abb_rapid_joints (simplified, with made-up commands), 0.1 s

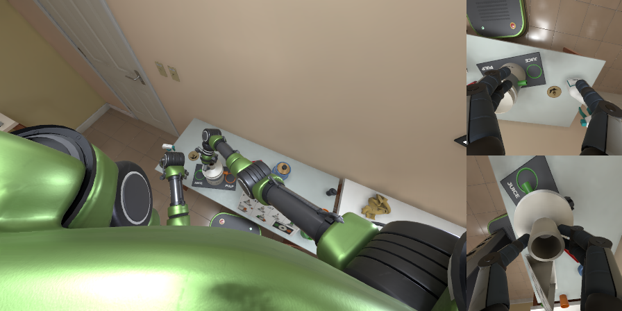R joints -47 40 34 33 -92 58, 420 228 248, 4 -1 -100, 96 -27 4, 40, tips 0 -28 145, 12 28 146, -12 28 146. L joints 25 -20 115 -34 -73 -120, 319 398 276, 0 0 -100, 15 99 0, 103, tips 0 60 146, 12 -60 147, -12 -60 147. Torso joints 818. Base. Camera 93 17 1116, 43 10 -90, 22 -97 0
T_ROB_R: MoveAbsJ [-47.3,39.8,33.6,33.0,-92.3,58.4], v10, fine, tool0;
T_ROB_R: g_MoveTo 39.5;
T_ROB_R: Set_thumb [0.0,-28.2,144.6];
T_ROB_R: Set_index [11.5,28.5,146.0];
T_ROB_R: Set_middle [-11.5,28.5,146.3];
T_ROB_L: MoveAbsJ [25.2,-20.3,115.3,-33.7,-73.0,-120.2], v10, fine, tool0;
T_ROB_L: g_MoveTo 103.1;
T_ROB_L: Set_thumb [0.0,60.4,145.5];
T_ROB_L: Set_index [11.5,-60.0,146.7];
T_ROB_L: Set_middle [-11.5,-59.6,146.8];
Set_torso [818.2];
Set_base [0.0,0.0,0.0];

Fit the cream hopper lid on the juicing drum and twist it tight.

T_ROB_R: MoveAbsJ [-47.0,37.5,37.4,34.9,-90.0,64.7], v200, fine, tool0;
T_ROB_R: g_MoveTo 23.8;
T_ROB_R: Set_thumb [0.0,4.8,130.6];
T_ROB_R: Set_index [11.5,1.6,137.1];
T_ROB_R: Set_middle [-11.5,0.5,136.3];
T_ROB_L: g_MoveTo 103.5;
T_ROB_L: Set_thumb [0.0,60.6,145.5];
T_ROB_L: Set_index [11.5,-60.1,146.8];
T_ROB_L: Set_middle [-11.5,-60.3,146.6];
Set_base [0.1,0.0,0.0];
